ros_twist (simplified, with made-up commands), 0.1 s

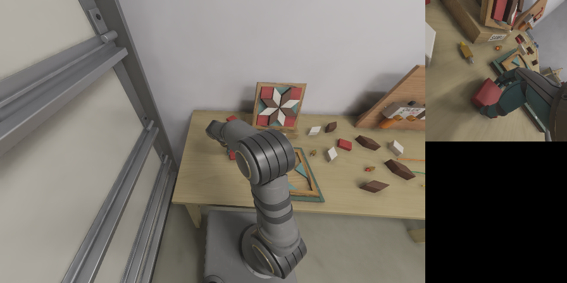R 443 71 873, -1 0 -100, 16 -99 0, 53, tips 13 6 105, 18 71 105, 3 72 105. Base. Camera 17 163 1459, 65 3 -76, 5 -100 0

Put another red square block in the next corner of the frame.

twist: {linear: {x: -0.003, y: -0.053, z: 0.144}, angular: {x: 0.00, y: -0.04, z: -0.17}}
gripper: {position: 0.037}
thumb: {thumb_x: 0.002, thumb_y: 0.010, thumb_z: 0.001}
index: {index_x: 0.000, index_y: 0.000, index_z: 0.000}
middle: {middle_x: 0.000, middle_y: 0.000, middle_z: 0.000}
cmd_vel: {linear: {x: 0.000, y: 0.000}, angular: {z: 0.00}}
